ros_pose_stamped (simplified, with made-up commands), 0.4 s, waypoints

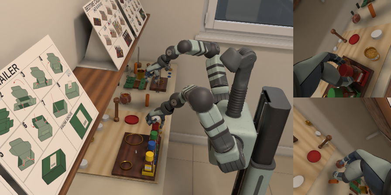R 451 -277 231, 0 1 -100, 99 -13 0, 15, tips 13 20 104, 13 58 105, 5 37 62, -8 34 55. L 392 -40 122, 1 1 -100, -94 33 0, 43, tips 13 -11 105, 20 -67 105, 5 -67 105, -9 -34 55. Base. Camera 320 1165 977, 9 -86 -51, -99 -14 6
right_pose: {position: {x: 0.4514, y: -0.2771, z: 0.2312}, orientation: {x: -0.752, y: -0.659, z: -0.002, w: 0.003}}
right_gripper: {position: 0.0148}
right_thumb: {thumb_x: 0.0126, thumb_y: 0.0199, thumb_z: 0.1041}
right_index: {index_x: 0.0125, index_y: 0.0580, index_z: 0.1050}
right_middle: {middle_x: 0.0052, middle_y: 0.0366, middle_z: 0.0623}
right_ring: {ring_x: -0.0085, ring_y: 0.0338, ring_z: 0.0552}
left_pose: {position: {x: 0.3923, y: -0.0404, z: 0.1218}, orientation: {x: -0.580, y: 0.815, z: 0.001, w: 0.005}}
left_gripper: {position: 0.0430}
left_thumb: {thumb_x: 0.0127, thumb_y: -0.0114, thumb_z: 0.1046}
left_index: {index_x: 0.0200, index_y: -0.0670, index_z: 0.1049}
left_middle: {middle_x: 0.0053, middle_y: -0.0670, middle_z: 0.1052}
left_ring: {ring_x: -0.0086, ring_y: -0.0338, ring_z: 0.0553}
base: {forward: 0.0000, left: 0.0000, turn_left: 0.000}

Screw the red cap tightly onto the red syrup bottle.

right_pose: {position: {x: 0.4515, y: -0.2773, z: 0.2310}, orientation: {x: -0.752, y: -0.660, z: -0.002, w: 0.003}}
right_gripper: {position: 0.0151}
right_thumb: {thumb_x: 0.0124, thumb_y: 0.0196, thumb_z: 0.1041}
right_index: {index_x: 0.0124, index_y: 0.0577, index_z: 0.1050}
right_middle: {middle_x: 0.0051, middle_y: 0.0366, middle_z: 0.0625}
right_ring: {ring_x: -0.0085, ring_y: 0.0338, ring_z: 0.0553}
left_pose: {position: {x: 0.3932, y: -0.0406, z: 0.1215}, orientation: {x: -0.830, y: 0.558, z: 0.000, w: 0.003}}
left_gripper: {position: 0.0334}
left_thumb: {thumb_x: 0.0127, thumb_y: -0.0166, thumb_z: 0.1046}
left_index: {index_x: 0.0200, index_y: -0.0620, index_z: 0.1049}
left_middle: {middle_x: 0.0053, middle_y: -0.0620, middle_z: 0.1052}
left_ring: {ring_x: -0.0086, ring_y: -0.0342, ring_z: 0.0552}
base: {forward: 0.0001, left: -0.0001, turn_left: 0.000}
